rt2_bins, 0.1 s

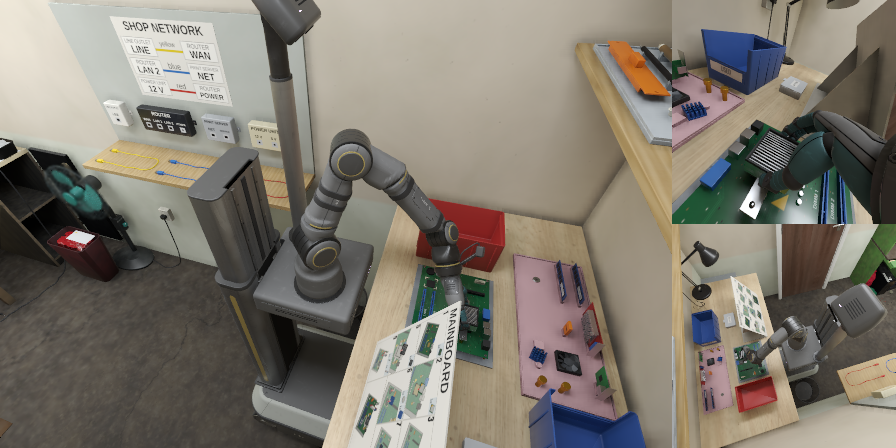R 456 -9 64, 46 1 -89, 1 -100 0, 51, tips 13 7 105, 19 70 105, 5 70 105. Base. Camera 313 -545 839, -25 68 -69, 95 32 -3

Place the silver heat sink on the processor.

0 128 128 126 128 128 128 141 128 128 128 128 128 128 128 128 128 128 128 128
